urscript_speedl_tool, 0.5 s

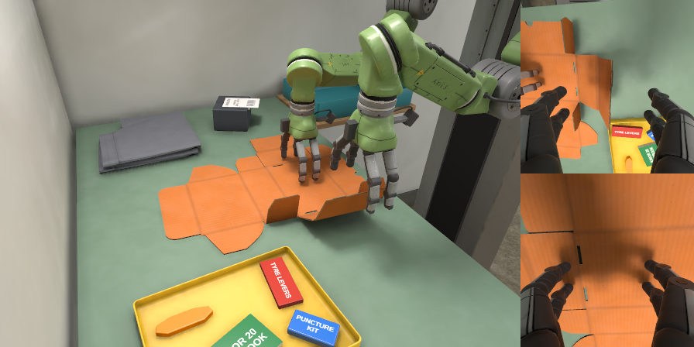R 101 516 849, 0 100 0, 30 0 -95, 106, tips 19 -60 147, 18 62 147, -18 63 147, -18 -63 147. L 187 398 588, -1 100 6, 32 6 -94, 118, tips 19 67 147, 18 -67 147, -18 -67 147, -18 67 147. Base. Camera 540, 0 54 84, 100 0 0

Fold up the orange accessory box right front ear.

speedl(in_tool([0.115, -0.110, -0.072, -0.11, 0.01, -0.04]), a=5) # right
rq_move(101) # right
set_thumb([0.000, 0.016, 0.001]) # right
set_index([0.000, -0.035, -0.009]) # right
set_middle([0.000, -0.033, -0.008]) # right
set_ring([0.000, 0.034, -0.006]) # right
speedl(in_tool([0.001, -0.184, 0.012, -0.07, 0.00, 0.00]), a=5) # left
rq_move(10) # left
set_thumb([0.000, 0.000, 0.000]) # left
set_index([0.000, 0.000, 0.000]) # left
set_middle([0.000, 0.000, 0.000]) # left
set_ring([0.000, 0.000, 0.000]) # left
set_base([0.000, 0.000, 0.000])
